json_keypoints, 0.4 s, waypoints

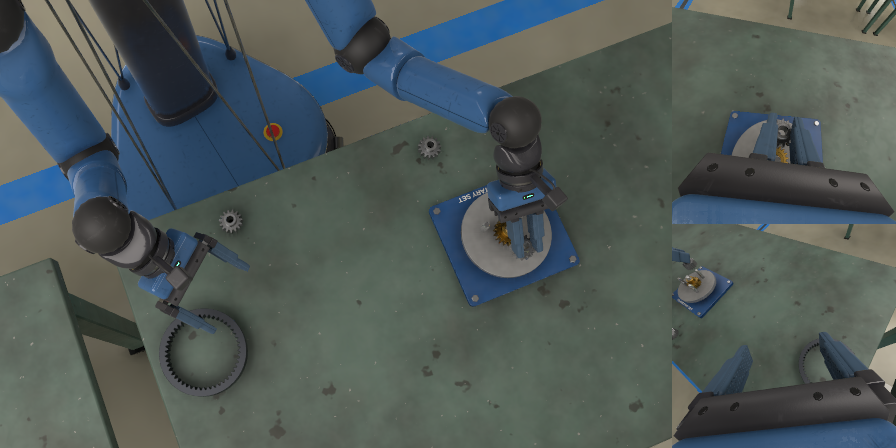R 506 -144 188, 60 37 -71, 52 -86 0, 94. L 684 310 119, 68 -18 -71, -25 -97 0, 21. Base. Camera 733 -98 1387, -19 13 -97, 53 85 1
{"right": {"points": [433.5, -187.6, 273.0, 476.7, -94.8, 188.4, 535.5, -192.5, 188.0]}, "left": {"points": [602.2, 331.6, 203.8, 679.0, 290.1, 119.0, 689.4, 330.0, 118.9]}, "base": [0.0, 0.0, 0.000]}

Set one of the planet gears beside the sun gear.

{"right": {"points": [433.3, -187.8, 273.1, 476.4, -94.9, 188.5, 535.2, -192.6, 188.1]}, "left": {"points": [604.8, 334.8, 196.0, 684.6, 304.2, 111.1, 689.5, 323.9, 111.1]}}
